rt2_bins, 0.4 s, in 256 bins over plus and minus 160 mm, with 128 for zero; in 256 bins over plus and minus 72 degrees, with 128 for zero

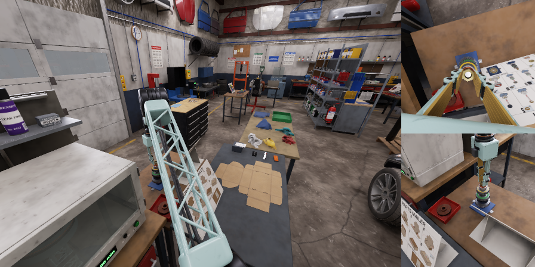R 766 -676 249, 0 0 -100, -39 -92 0, 35. Camera 16 126 989, 36 -83 -43, -92 -40 0

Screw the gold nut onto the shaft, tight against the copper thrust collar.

0 128 128 128 128 128 119 180
